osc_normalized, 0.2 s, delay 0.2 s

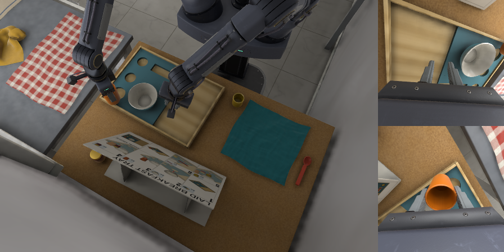R 543 -333 888, 1 -1 -100, -63 -78 0, 59. L 497 -92 881, -3 -26 -97, 6 -97 25, 30. Base. Camera 879 165 1792, -33 -17 -93, -38 92 -3

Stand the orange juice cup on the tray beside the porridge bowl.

[-0.036, -0.008, -0.056, 0.001, 0.000, -0.016, 0.08, 0.038, 0.277, 0.004, 0.068, 0.055, -0.021, 0.46, 0.000, 0.000, 0.000]
